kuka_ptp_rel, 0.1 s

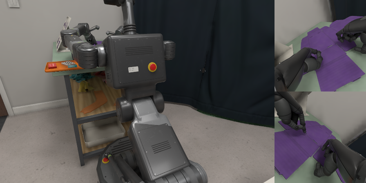R joints 102 19 -67 66 46 -62 44, 792 -78 834, 25 12 -96, 96 8 26, 29, tips 16 16 107, 16 78 107, 6 43 75, -10 40 66, -21 39 60. L joints 116 13 -89 41 96 -53 16, 800 64 846, 2 -26 -97, -96 27 -9, 0, tips 33 -78 94, 28 -106 124, 5 -40 64, -10 -38 59, -22 -38 55. Torso joints 92. Base. Camera -698 326 1148, 81 -37 -44, -41 -91 2

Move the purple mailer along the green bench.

R: GRIP(28.8)
L: PTP_REL {A1 -0.67, A2 0.31, A3 -0.11, A4 0.73, A5 -0.49, A6 0.70, A7 0.44}
